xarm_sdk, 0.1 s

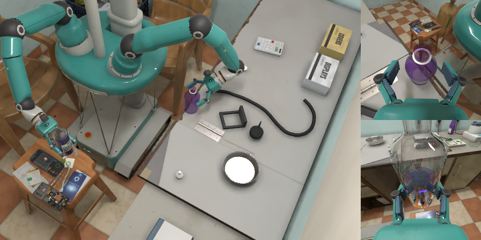R 552 200 108, 16 93 -34, 98 -17 0, 58. L 55 503 89, 68 -53 -51, -61 -79 0, 96. Camera 995 888 1403, -51 -23 -83, -49 87 5
right.set_servo_cartesian([552.3, 200.0, 108.4, 179.4, -70.1, 80.6])
right.set_gripper_position(510)
left.set_servo_cartesian([55.3, 503.4, 89.4, -179.9, -59.2, -38.0])
left.set_gripper_position(849)

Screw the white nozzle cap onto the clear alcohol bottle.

right.set_servo_cartesian([552.2, 199.6, 108.9, 179.4, -70.1, 80.6])
right.set_gripper_position(423)
left.set_servo_cartesian([47.5, 513.2, 125.4, -179.2, -57.6, -36.0])
